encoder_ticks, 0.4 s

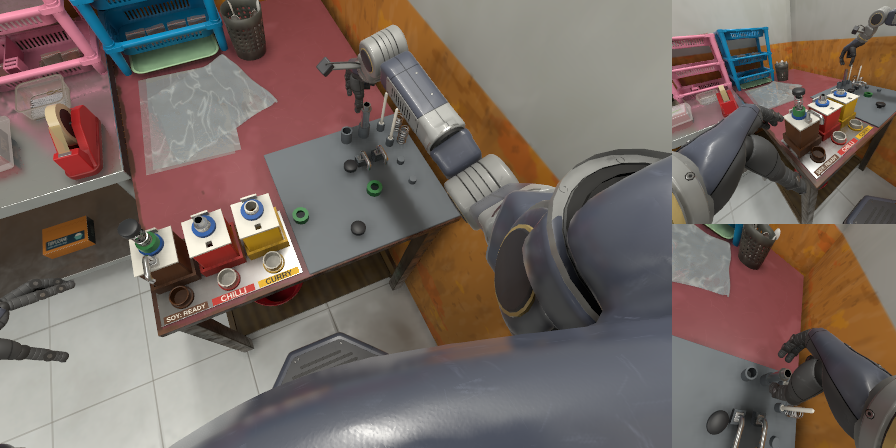R joints 32 47 -44 60 20 -61 19, 660 -300 169, -1 1 -100, 98 -20 -1, 42, tips 15 18 125, 23 76 126, 7 75 125, -10 40 66, -21 39 60. L joints 97 23 -45 80 79 -102 -50, 349 373 192, 4 -61 -79, -92 28 -26, 96, tips 15 12 123, 21 -106 124, 4 -106 125, -13 -107 122, -28 -104 102. Torso joints 699. Base. Head -22 64. Camera 91 -22 763, 40 -16 -90, -37 -93 0
2411,2582,1543,2727,2272,1355,2268,42,15,18,125,23,76,126,7,75,125,-10,40,66,-21,39,60,3147,2313,1535,2962,2946,884,1481,96,15,12,123,21,-106,124,4,-106,125,-13,-107,122,-28,-104,102,699,0,0,2048,1802,2777

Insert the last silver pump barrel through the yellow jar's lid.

2404,2620,1570,2604,2298,1426,2232,42,15,18,125,23,75,125,7,75,125,-10,40,66,-21,39,60,3147,2313,1535,2962,2946,884,1481,96,15,12,123,21,-106,124,4,-106,125,-13,-107,122,-28,-104,102,699,0,0,2048,1802,2777
